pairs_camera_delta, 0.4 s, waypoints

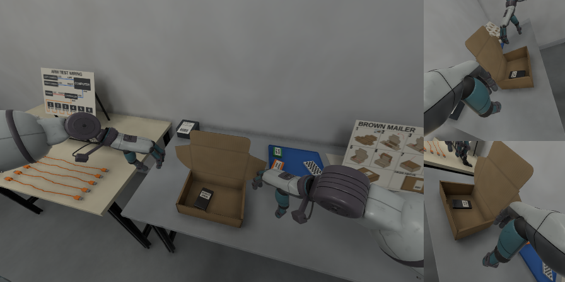R 196 202 542, -3 74 67, -42 -62 66, 94, tips 21 0 154, 30 114 155, 6 115 155. L -242 98 609, 13 72 68, -95 28 -11, 32, tips 21 -32 153, 30 -84 155, 6 -85 154. Base. Camera 655, 0 -75 -66

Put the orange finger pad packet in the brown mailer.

R: position x=+95 y=-17 z=+23 rotation rx=-0.6 ry=+15.0 rz=+12.4 grip=+1 thumb thumb_x=+0 thumb_y=+0 thumb_z=+0 index index_x=+0 index_y=+0 index_z=+0 middle middle_x=+0 middle_y=+1 middle_z=+0 | L: position x=-1 y=+0 z=+2 rotation rx=-0.1 ry=-0.1 rz=+0.1 grip=-2 thumb thumb_x=+0 thumb_y=+0 thumb_z=+1 index index_x=+0 index_y=+0 index_z=-1 | base forward=+0 left=+0 turn_left=+0.0
